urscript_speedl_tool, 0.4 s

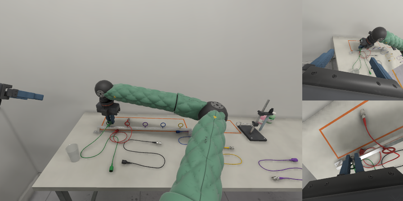R -200 487 607, 3 99 10, 97 -1 -22, 13. L -443 265 454, 48 56 68, 88 -25 -41, 110. Camera 554, 3 49 87, 100 -5 0

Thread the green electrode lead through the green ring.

speedl(in_tool([0.016, -0.009, 0.000, 0.02, 0.01, -0.07]), a=5) # right
rq_move(254) # right
speedl(in_tool([0.000, 0.000, 0.000, 0.00, 0.00, 0.00]), a=5) # left
rq_move(0) # left
